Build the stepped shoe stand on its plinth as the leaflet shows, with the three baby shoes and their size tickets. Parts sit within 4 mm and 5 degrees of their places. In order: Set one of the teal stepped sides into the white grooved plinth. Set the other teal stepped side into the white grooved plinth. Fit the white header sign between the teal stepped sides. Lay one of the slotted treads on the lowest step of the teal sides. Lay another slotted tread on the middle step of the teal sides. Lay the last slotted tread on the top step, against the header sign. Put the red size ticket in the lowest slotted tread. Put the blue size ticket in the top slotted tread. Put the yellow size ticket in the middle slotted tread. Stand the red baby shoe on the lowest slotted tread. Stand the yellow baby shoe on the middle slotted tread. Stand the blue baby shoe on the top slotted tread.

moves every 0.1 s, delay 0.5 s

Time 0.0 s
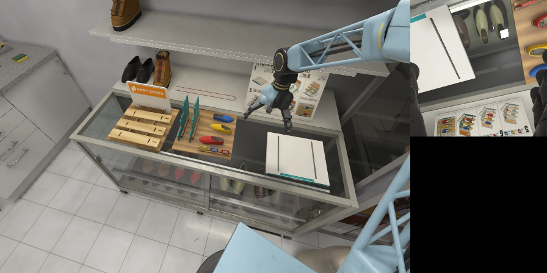C553 R568654385500600500417500556152t500408676i530590678m500590678r470590678e582520289 E534553

hold
B499500503
B496500511
B492500522
B488500534
R498499499 B484499544
R498500500 B481499554
B478499561
B476499567
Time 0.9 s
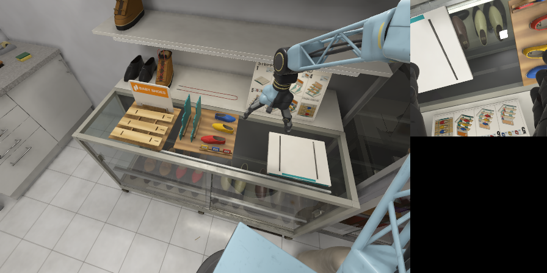C553 R568654385500600499417500556152t500408676i530590678m500590678r470590678e583520289 E534553

R500499499 B474498572
R499499499 B473498576
B472498576
B472498575
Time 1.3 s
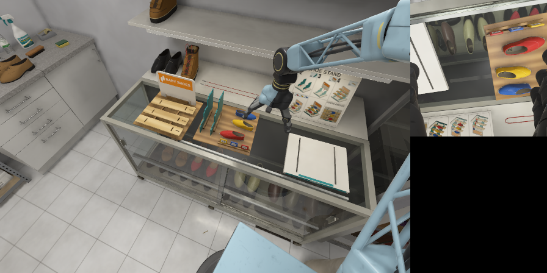C553 R567654385500600499417500556152t500408676i530590678m500590678r470590678e585520289 E534553

B473498574
B475498570
B477498565
B479499557
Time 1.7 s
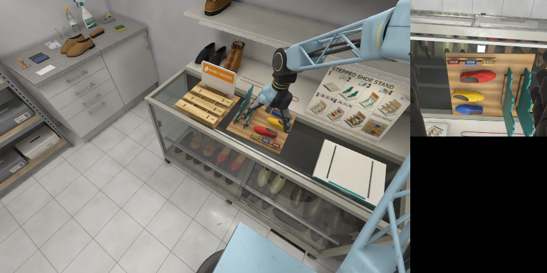C553 R567653385500600499417500556152t500408676i530590678m500590678r470590678e585520290 E534553

B482499548
R502500500 B486499539
R502500500 B490499530
B493499519
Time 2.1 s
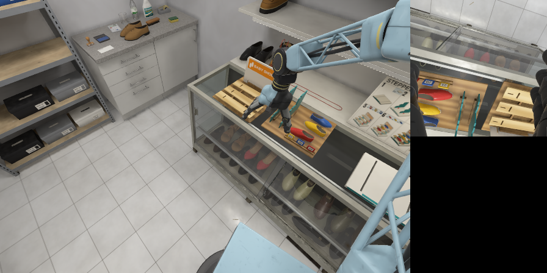C553 R567653385500600499417500556152t500408676i530590678m500590678r470590678e585520290 E534553

R502500500 B497499509
R502500500 B501500506
B503500512
B505500522
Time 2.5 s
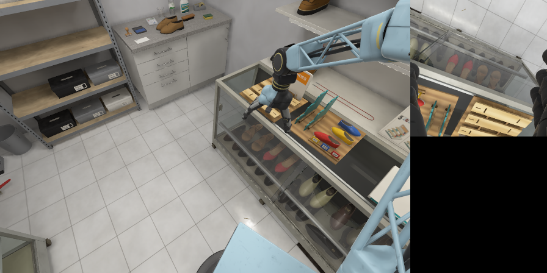C553 R568653385500600499417500556152t500408676i530590678m500590678r470590678e583520290 E534553

B507500532
R498500500 B509500540
B511500548
B513500555
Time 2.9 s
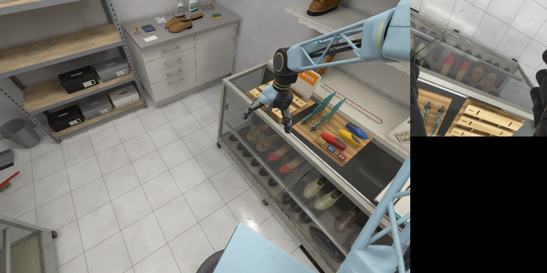C553 R568654385500600500417500556152t500408676i530590678m500590678r470590678e582520289 E534553

B514500562
R499499500 B515500568
B516501572
B517501577
